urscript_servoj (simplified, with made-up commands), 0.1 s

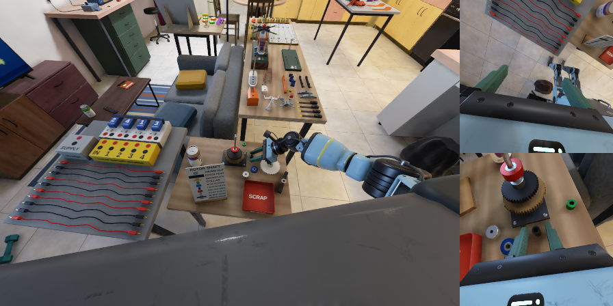R joints 70 38 -72 65 -65 42 -78, 567 -190 21, 22 70 -68, 95 -31 -1, 35. L joints 43 118 7 117 127 -100 27, 309 430 510, 0 0 -100, 0 -100 0, 110. Torso joints 432. Base. Head -9 55. Camera 171 -12 651, 56 -9 -82, -16 -99 0
right: servoj([1.2152, 0.6701, -1.2570, 1.1324, -1.1309, 0.7314, -1.3568])
right: rq_move(173)
left: servoj([0.7475, 2.0590, 0.1182, 2.0396, 2.2086, -1.7516, 0.4736])
left: rq_move(0)
set_torso([0.432])
set_base([0.000, 0.000, 0.0000])
set_head([-0.1644, 0.9611])

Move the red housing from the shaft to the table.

right: servoj([1.2356, 0.7054, -1.2677, 1.1922, -1.1460, 0.7289, -1.3067])
set_base([0.000, 0.000, -0.0002])
